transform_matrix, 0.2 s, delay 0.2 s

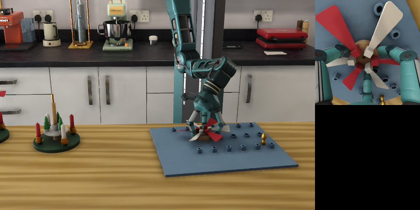R 304 324 30, 0 0 -100, -93 37 0, 58, tips 0 -49 152, 28 16 151, -28 16 151. Base. Camera 1368 996 600, -71 -61 -35, -65 76 1
matrix: -0.367 -0.930 -0.003 0.304 -0.930 0.367 0.004 0.324 -0.003 0.005 -1.000 0.030; gripper: 0.058; thumb: 0.000 -0.049 0.152; index: 0.028 0.016 0.151; middle: -0.028 0.016 0.151
base: 0.000 0.000 0.000

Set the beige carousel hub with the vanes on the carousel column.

matrix: -0.373 -0.928 0.002 0.339 -0.928 0.373 0.000 0.288 -0.001 -0.002 -1.000 0.078; gripper: 0.032; thumb: 0.000 -0.036 0.151; index: 0.018 0.011 0.149; middle: -0.018 0.010 0.148
